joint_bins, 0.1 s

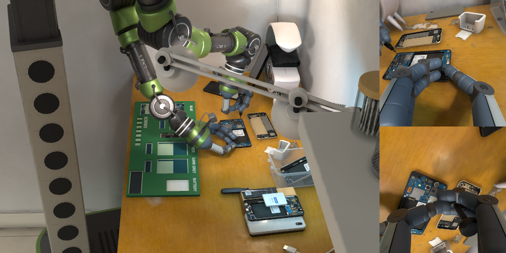R joints -30 12 59 2 -96 5, 443 -14 45, 24 10 -97, 87 41 26, 0, tips 0 3 125, 12 0 129, -12 4 128. L joints -70 13 29 -113 -27 -133, 380 -127 21, 88 9 -46, -6 -95 -30, 4, tips 0 11 146, 12 -10 147, -12 -10 147. Torso joints 792. Base. Camera -115 -1398 1054, 23 78 -58, 96 -28 0

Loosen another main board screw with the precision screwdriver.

129 129 127 111 137 84 0 128 128 128 128 128 128 128 128 128 128 128 128 128 128 128 9 128 128 128 128 128 128 128 128 128 128 128 128 128
